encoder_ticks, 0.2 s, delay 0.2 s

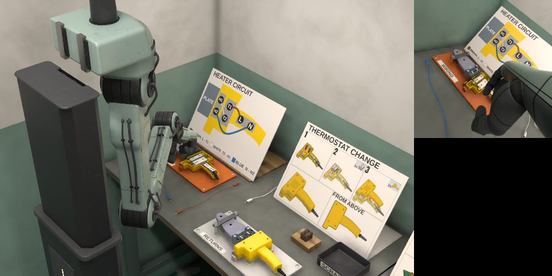R joints -37 -6 119 -8 -76 20, 444 268 135, -3 8 -100, 95 30 0, 15, tips 22 31 129, 23 78 131, 8 53 89, -13 48 80. Torso joints 761. Camera -674 -1139 1396, 56 62 -55, 74 -67 -1
1629,1978,3398,1957,1181,2278,15,22,31,129,23,78,131,8,53,89,-13,48,80,761

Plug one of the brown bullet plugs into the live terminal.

1676,1908,3375,1990,1280,2231,5,23,40,126,26,66,127,8,53,87,-13,48,77,761
